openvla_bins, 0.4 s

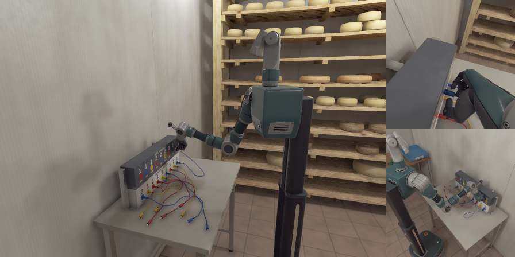R -130 160 1596, -46 86 21, 38 -2 92, 12, tips 17 28 106, 17 66 108, 6 43 70, -10 42 61, -22 40 55. Base. Camera 733, -2 -96 -27

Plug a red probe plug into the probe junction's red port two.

153 113 113 129 113 125 35 128 128 128 128 128 128 128 128 129 128 128 130 129 127 129 128 128 128
